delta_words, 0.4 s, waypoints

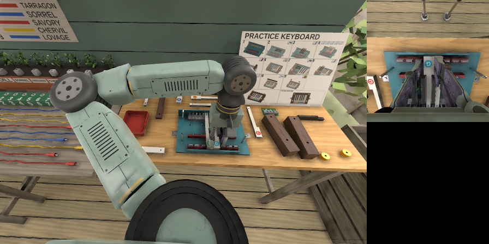R 121 439 268, -1 100 -9, -100 0 3, 30. Base. Camera 496, 0 78 62, 100 0 0

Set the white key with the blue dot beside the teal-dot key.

R left 10 up 40 away 20 tipaway 0 open 5 B500500500
